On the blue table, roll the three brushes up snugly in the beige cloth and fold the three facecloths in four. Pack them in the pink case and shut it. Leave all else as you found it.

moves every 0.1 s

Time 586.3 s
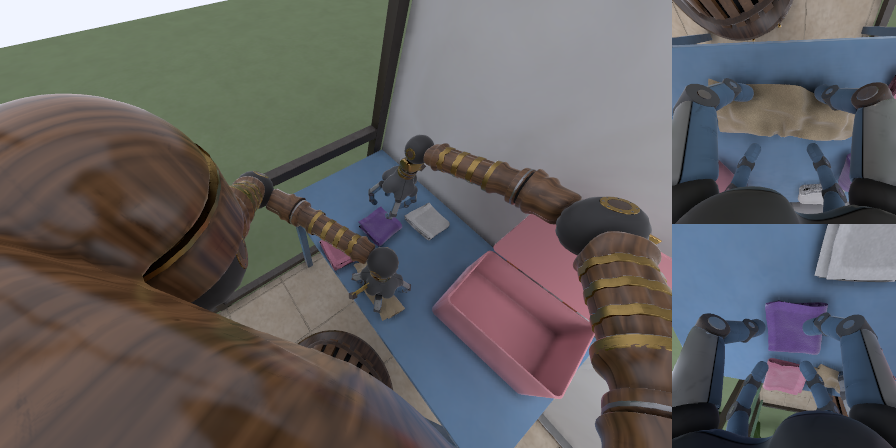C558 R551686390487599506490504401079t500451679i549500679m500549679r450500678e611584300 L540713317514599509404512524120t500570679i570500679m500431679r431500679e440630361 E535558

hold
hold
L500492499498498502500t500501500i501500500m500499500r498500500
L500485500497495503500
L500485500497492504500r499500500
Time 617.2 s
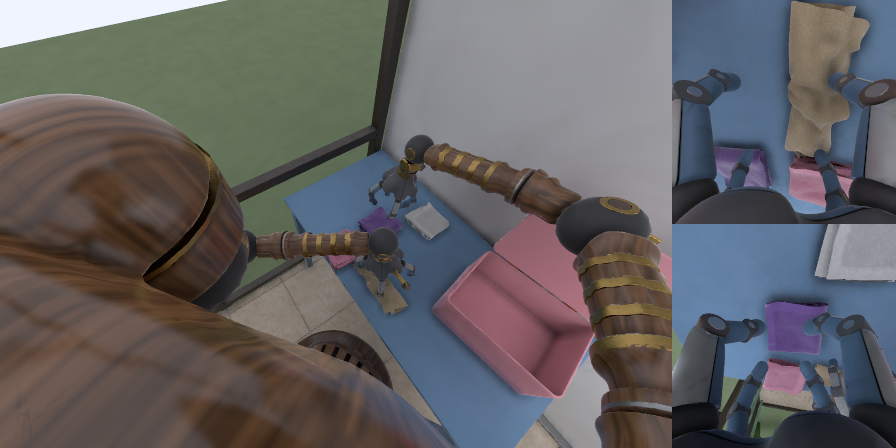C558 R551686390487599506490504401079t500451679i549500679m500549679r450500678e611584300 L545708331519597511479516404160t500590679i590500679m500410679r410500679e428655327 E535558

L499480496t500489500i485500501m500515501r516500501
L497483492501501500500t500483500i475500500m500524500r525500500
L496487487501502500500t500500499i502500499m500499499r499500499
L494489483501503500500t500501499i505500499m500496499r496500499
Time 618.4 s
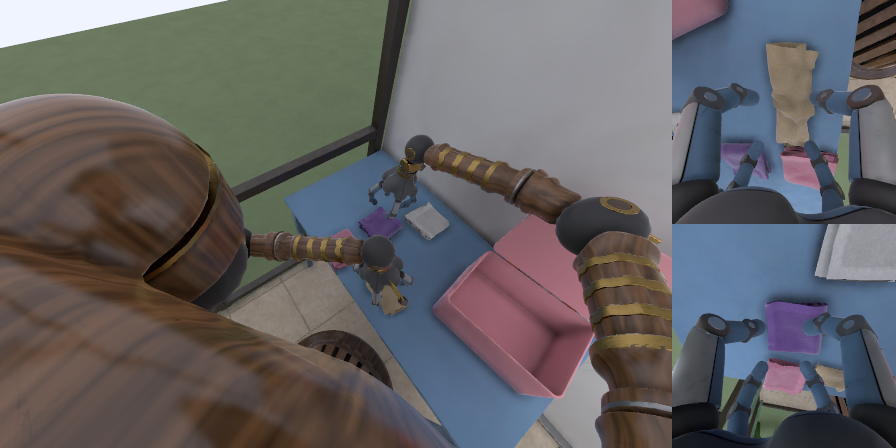C558 R551686390487599506490504401079t500451679i549500679m500549679r450500678e611584300 L539696318521597512472517406102t500561679i560500679m500440678r440500678e426653329 E535558

Lt500491498i488500498m500510498r510500498
Lt500498500i497500500m500503500r503500500
Lt500502501i503500501m500498501r498500501
Lt500504501
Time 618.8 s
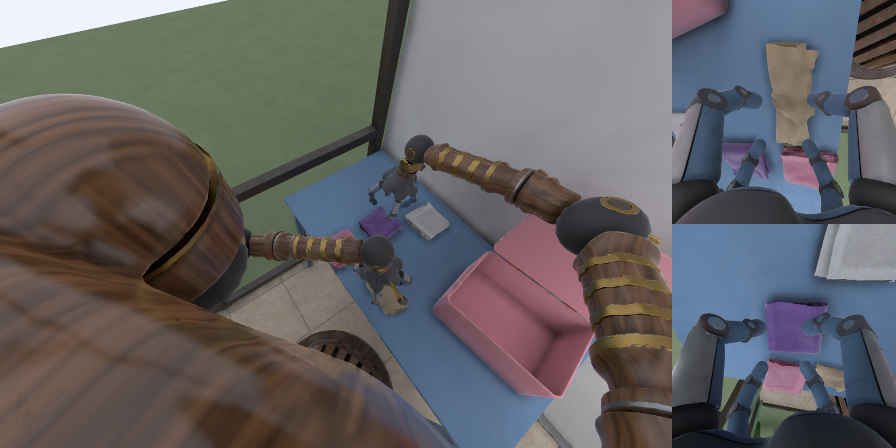C558 R551686390487599506490504401079t500451679i549500679m500549679r450500678e611584300 L539696318521597511472517406095t500558679i556500679m500443678r443500678e426653329 E535558

Li504500500
Lr499500500 B494503503
B483508507
B471513512
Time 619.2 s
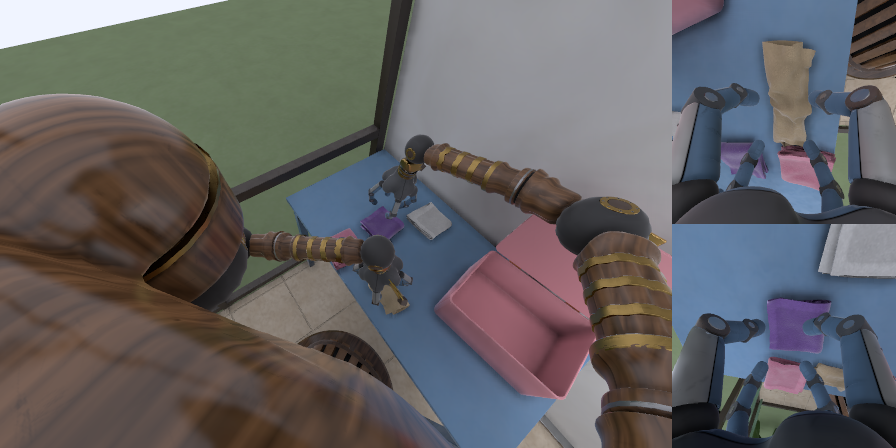C559 R550686389486599505490504401079t500451679i549500679m500549679r450500678e609584299 L538696318521597511472517405099t500559679i560500679m500441679r441500679e423653327 E535558

B461518516
B453522520
R498498498500500499500 B447524523
B443525525
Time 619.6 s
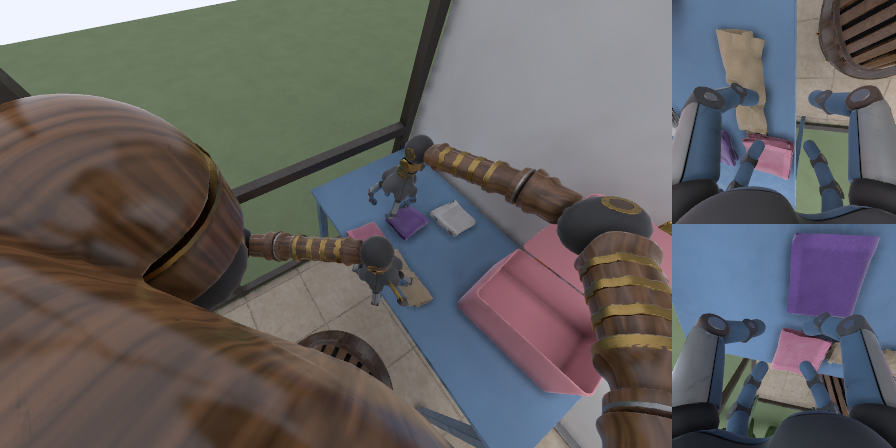C558 R550685389487599506490504401079t500451679i549500679m500549679r450500678e611583300 L539696318521597512472517406099t500559679i560500679m500441679r441500679e425653328 E535558

B443525524
B446524523
B450522522
B457519519
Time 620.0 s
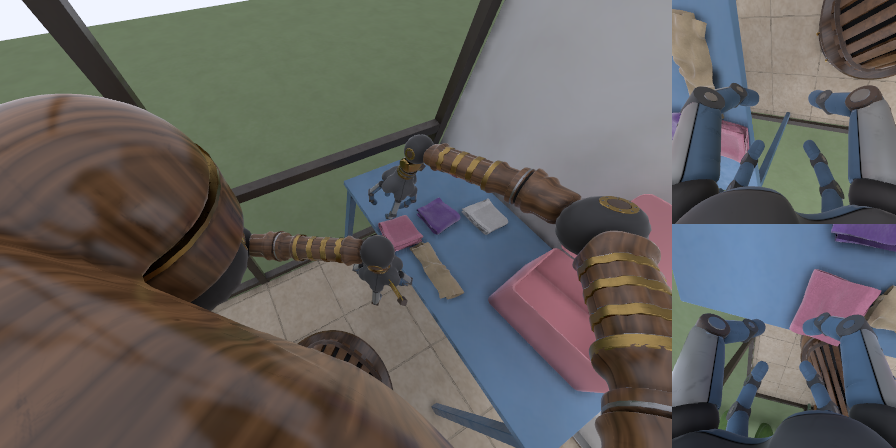C558 R551685390488599505490504401079t500451679i549500679m500549679r450500678e612584300 L539696318521597512472517406099t500559679i560500679m500441679r441500679e426653329 E535558

B466516515
B477511511
B488505506
hold
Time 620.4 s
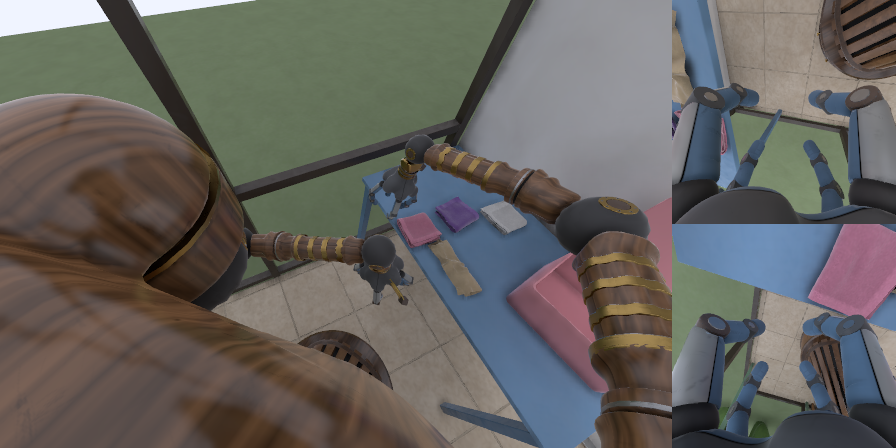C558 R552686390488599506490504401079t500451679i549500679m500549679r450500678e613584301 L541696319522597512472518406099t500560679i560500679m500441679r440500679e428653329 E535558

hold
hold
hold
hold
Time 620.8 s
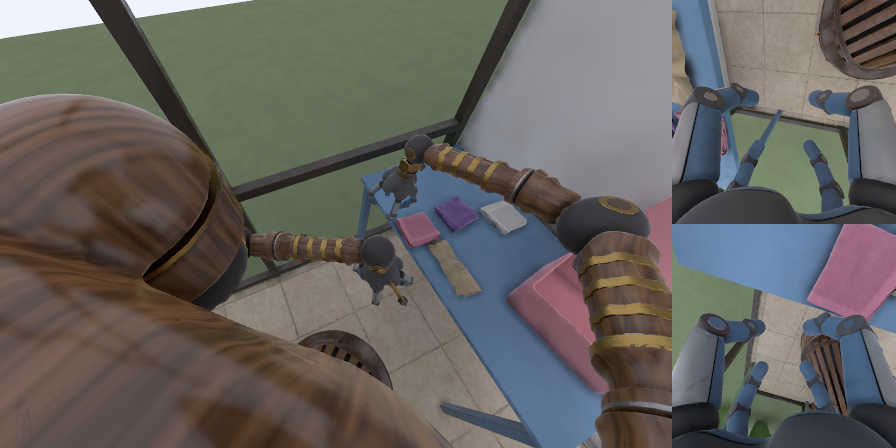C558 R550686389487599505490504401079t500451679i549500679m500549679r450500678e610584300 L539696318521597511472517406099t500560679i560500679m500441679r440500679e425653328 E535558

R498497498
hold
hold
hold
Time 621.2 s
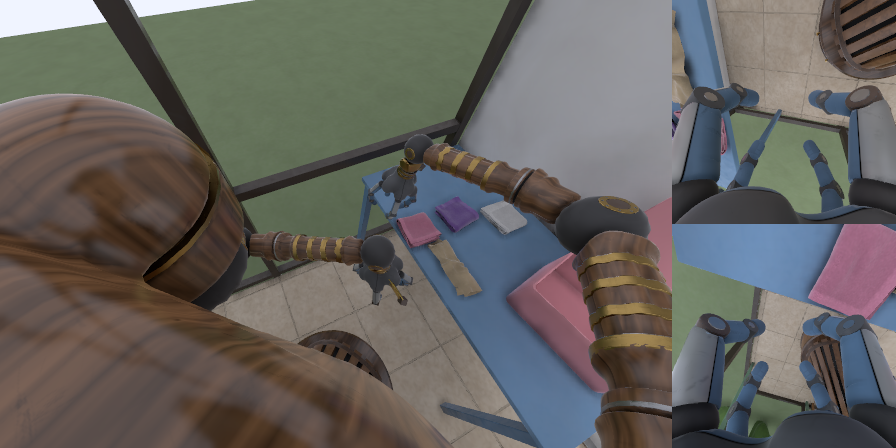C558 R551686390488599505490504401079t500451679i549500679m500549679r450500678e611584300 L540696318521597512472517406099t500560679i560500679m500441679r440500679e426653329 E535558

R503498498t500499500i501500500 L501499499m500501500r501500500
R513499495500501499500t500494500i506500500m500506500r495500500 L505500498502500497500t500495500i495500500m500505500r505500500
R526499492499502498500t500488500i512500500m500512500r489500500 L511502497503501494500
R533499491499503498500t500485500i516500500m500516500r485500500 L513503497503501493500t500495500i495500500m500506500r505500500
